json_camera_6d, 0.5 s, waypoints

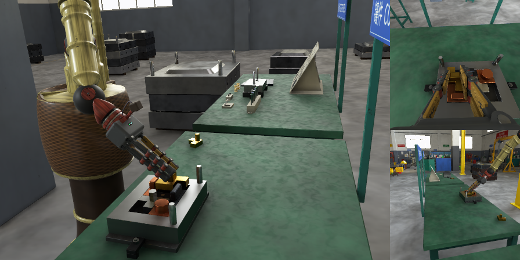R -71 101 911, 75 66 -1, -30 33 -90, 29. Camera 501, -5 -94 -33
{"arm": {"position": [-0.071, 0.101, 0.911], "rotation": [0.585, -0.678, -0.444, -0.301, 0.327, -0.896], "gripper": 0.029}}

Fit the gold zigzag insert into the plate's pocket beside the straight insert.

{"arm": {"position": [-0.071, 0.112, 0.915], "rotation": [0.584, -0.681, -0.441, -0.301, 0.322, -0.898], "gripper": 0.000}}
